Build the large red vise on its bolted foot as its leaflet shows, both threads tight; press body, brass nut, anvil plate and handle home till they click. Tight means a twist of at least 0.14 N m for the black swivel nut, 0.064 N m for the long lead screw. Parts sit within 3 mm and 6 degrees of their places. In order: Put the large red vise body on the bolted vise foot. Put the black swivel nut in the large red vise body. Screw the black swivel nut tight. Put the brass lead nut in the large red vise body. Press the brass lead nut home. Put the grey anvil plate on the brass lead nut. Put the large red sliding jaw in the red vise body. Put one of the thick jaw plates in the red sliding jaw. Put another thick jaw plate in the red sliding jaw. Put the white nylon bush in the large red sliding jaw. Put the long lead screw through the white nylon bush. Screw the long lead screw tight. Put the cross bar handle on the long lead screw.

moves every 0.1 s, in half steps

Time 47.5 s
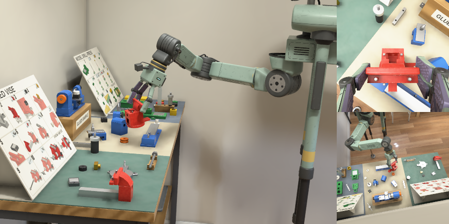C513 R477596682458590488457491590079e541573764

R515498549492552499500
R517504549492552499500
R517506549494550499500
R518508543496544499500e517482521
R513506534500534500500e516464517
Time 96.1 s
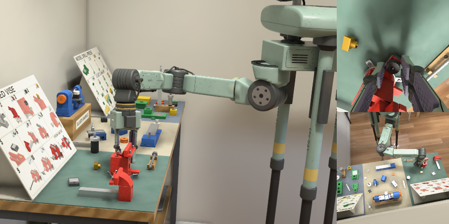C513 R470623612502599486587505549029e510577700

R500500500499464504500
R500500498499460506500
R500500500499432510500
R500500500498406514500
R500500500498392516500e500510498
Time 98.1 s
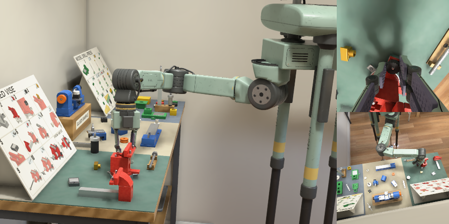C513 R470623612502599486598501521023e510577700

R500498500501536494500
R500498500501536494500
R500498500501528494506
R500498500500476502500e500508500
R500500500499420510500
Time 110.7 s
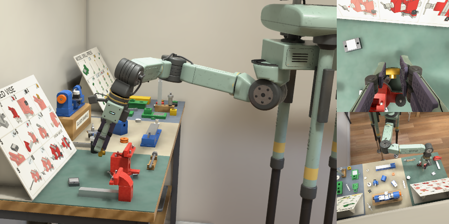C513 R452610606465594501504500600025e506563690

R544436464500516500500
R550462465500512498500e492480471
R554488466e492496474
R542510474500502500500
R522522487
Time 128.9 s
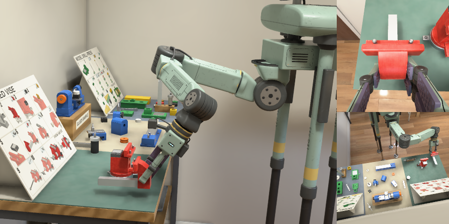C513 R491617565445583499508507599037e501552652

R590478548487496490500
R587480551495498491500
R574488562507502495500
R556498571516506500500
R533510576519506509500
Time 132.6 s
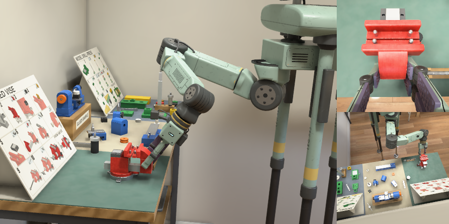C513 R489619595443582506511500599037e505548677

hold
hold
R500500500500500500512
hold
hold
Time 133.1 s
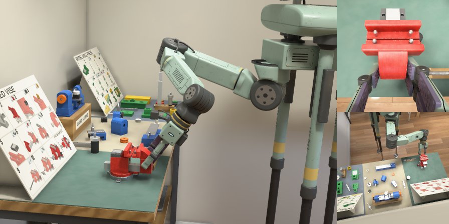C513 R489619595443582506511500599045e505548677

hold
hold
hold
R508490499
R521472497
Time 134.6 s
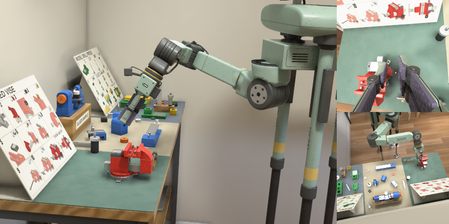C513 R468592618450585485505520598021e522553712

R412514586516504490500
R416524591517504478500
R424532588515502468500e486512488
R428538588514502462500e475520478
R432542587510500461500
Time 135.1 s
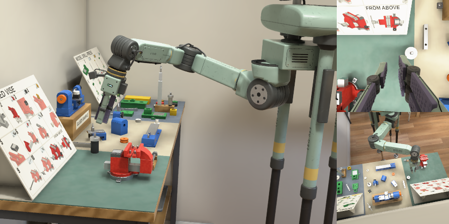C513 R446600642474597498510504599020e521556712

R432546589506500462500
R436550588503500466500
R441552584502500472500
R451550572501500482500
R466546550501500492500
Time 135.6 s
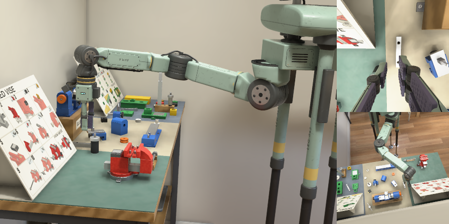C513 R431613664500600499510501600020e512563702

R482532526
R493514509
hold
hold
hold
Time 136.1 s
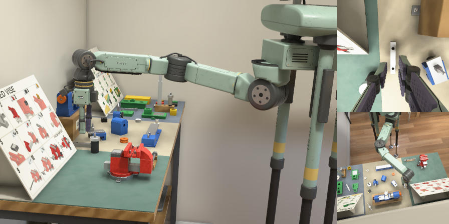C513 R429616666500600500510500600020e512565701

R500518500
R500534500
R500540500
R500536500500502500500
R500532500
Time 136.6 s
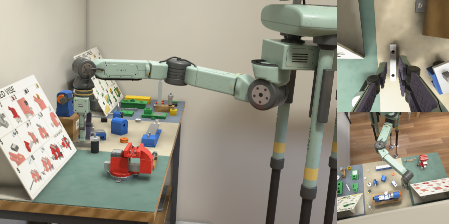C513 R429625666500600500511500599020e512568702

R500528500
R500518500
hold
hold
R500498500500500500479
hold
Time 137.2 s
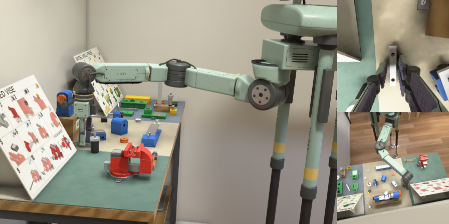C513 R429628666500600500511500599020e512570702

hold
hold
hold
hold
hold
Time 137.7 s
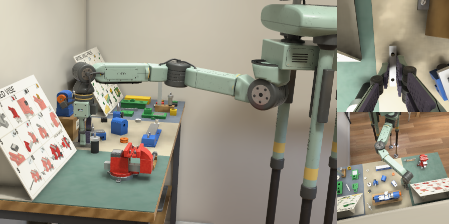C513 R429628666500600500511500599012e512570702

hold
hold
hold
R502480498500492502500
R505458495501484508500
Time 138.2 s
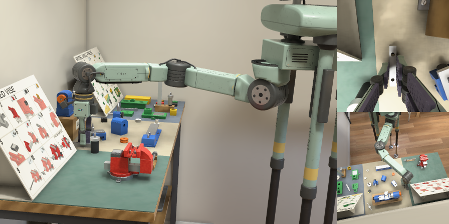C513 R429626666499600500509500600011e512569702

R512438488503472519500
R517430480506464529500
R522432475507464537500
R525436471508466542500
R528440464508466540500e548482548
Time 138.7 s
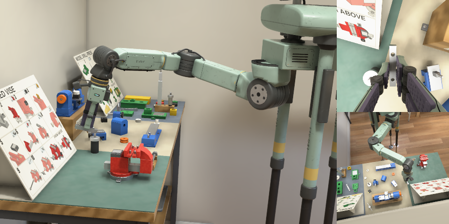C513 R434609660470596502480492598011e522561715

R533440454511464538500
R543442440514460530500
R551442427515454520500
R558452412515452508500
R561466404516452500500
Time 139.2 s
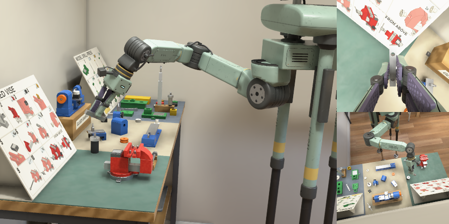C513 R446594643448586496448473581011e529554719

R562480398515452492500
R564490398515452484500
R561500402514456474500
R556510411515462466500
R553516417516464460500
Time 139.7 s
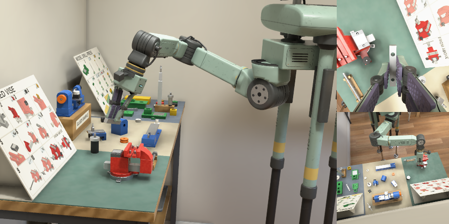C513 R463592617467594490416476549011e518548705

R553520419518464460500
R550524423517464464500
R547528428515462470500
R534532446509468479500
R519534470503480490500
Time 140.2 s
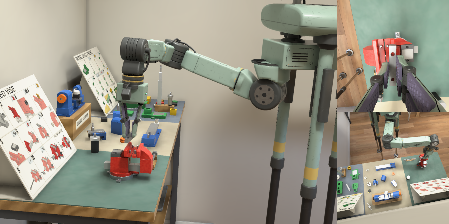C513 R475599598499600499401499516011e506550683

R508522489500490498500
hold
hold
R500498500
hold
R502500500502500498500
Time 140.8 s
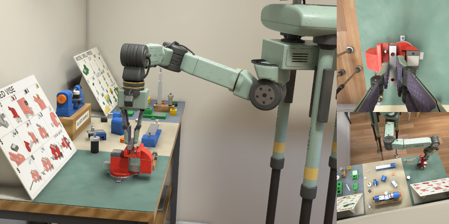C513 R476602596500600499401500511011e506551682

hold
hold
R500500500
R500502500
R500504500
R500506500
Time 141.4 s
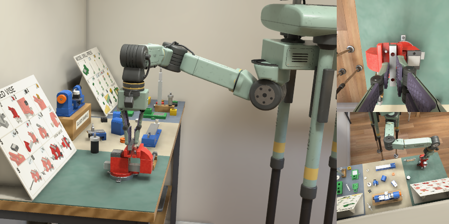C513 R477602596500600500401500511011e505552681

R500506500
R498508500
R498508502
hold
R500504500
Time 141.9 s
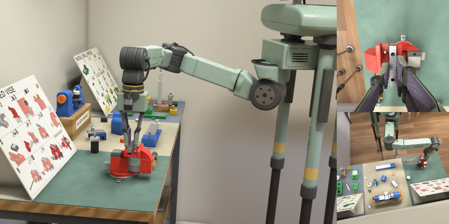C513 R476604596500600500401500511011e505553681

hold
hold
R500500500500500500510
R500500500500500500507
hold
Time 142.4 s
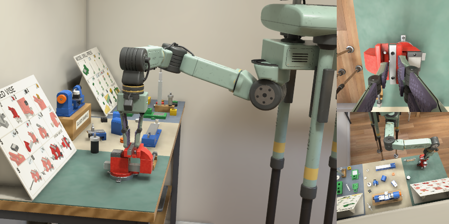C513 R476605596500600500401500511019e505553681

hold
R500496502
R496482512500504502500e506496513
R492468529497510508500e514490530
R483468562491516519500e532490571
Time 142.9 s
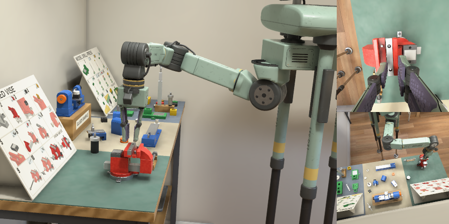C513 R475600601496600499401496516018e506551684

R475476589488520528503
R472484591487520530500
R478488567490514525500
R486494536496506516500
R496498512
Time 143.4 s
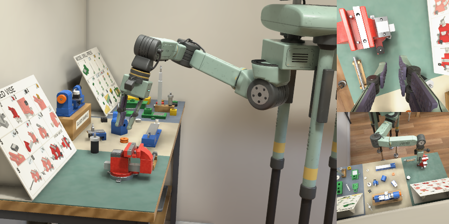C513 R469597618474596492407478529021e518551706

hold
hold
B500500499
B504497490
B510491474
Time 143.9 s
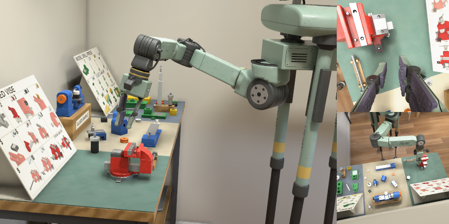C513 R468596621474596493408477531021e518550707

B516484456
B520480444
B521479440
B520480442
B516484453
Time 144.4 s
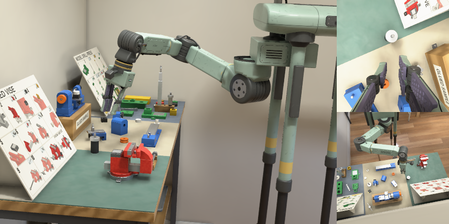C513 R452597668473596498416478549021e518551740

B511490469
hold
hold
hold
hold
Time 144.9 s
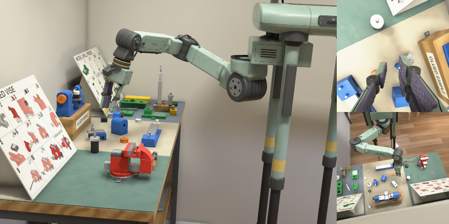C513 R450597675473596499417478552021e519551748

hold
hold
R501500504
R502498529498504500500
R503498559497510504500
R505498590500518514500
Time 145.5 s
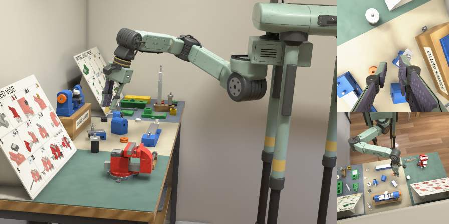C513 R450596681472596499419477555021e524551752

R506496612502526527500
R506496620503530535500
R507498618505532537500
R508502621504534525500
R510506625501534508500
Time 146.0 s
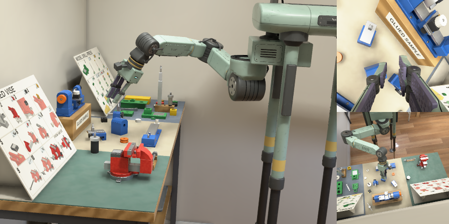C513 R452596712449585512446458572021e549555765

R511512627497530491500e550514516
R512518625494524483500e535518511
R512522621488520472500
R514522623483520463500
R513522619481516463500
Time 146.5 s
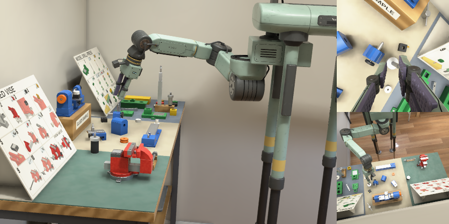C513 R455601746470594514457473586021e557558768

R512524621481514463500
R512526621482514469500
R512526621485514476500
R512526621491512480500
R510528621496508487500
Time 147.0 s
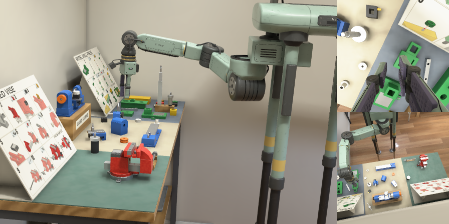C513 R458607779497600500465499594021e548560766

R509530617499504494500
R509530613502502498500
R505530586
R504528557
R500518524
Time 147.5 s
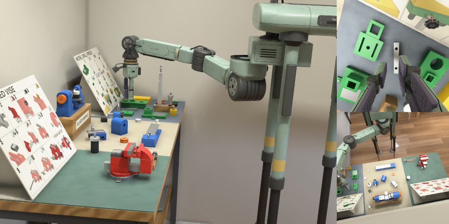C513 R461615804500600499467501594021e541564764

hold
hold
hold
hold
hold
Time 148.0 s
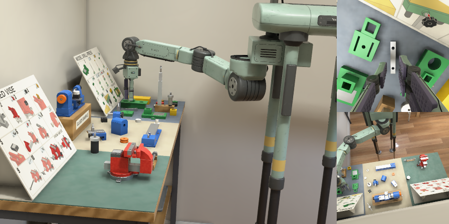C513 R460616805500600500467500594021e541565764

R498516502
R496532501
R498542500
R498538500
R500534500
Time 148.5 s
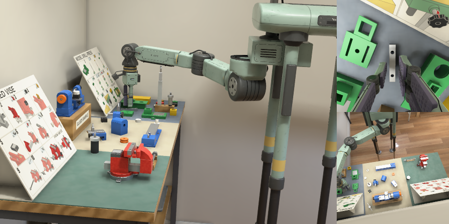C513 R460624805500600500467500594021e541568764

R500528500
R500518500
R500506500
hold
R500498500500502500478
hold
